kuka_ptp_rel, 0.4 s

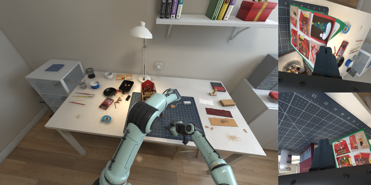R joints -14 75 44 57 -34 44 -53, 418 287 73, -5 67 -74, -100 -8 0, 0. L joints -13 29 -32 81 -37 83 42, 334 415 195, -42 47 -77, -54 55 64, 2. Torso joints 283. Camera 6 65 820, 44 58 -69, 80 -61 0

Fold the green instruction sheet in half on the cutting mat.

R: PTP_REL {A1 0.00, A2 -0.03, A3 -0.01, A4 0.06, A5 -0.01, A6 -0.04, A7 0.03}
R: GRIP(0.3)
L: PTP_REL {A1 5.03, A2 -5.48, A3 3.50, A4 6.39, A5 8.12, A6 -14.34, A7 -2.49}
L: GRIP(1.2)
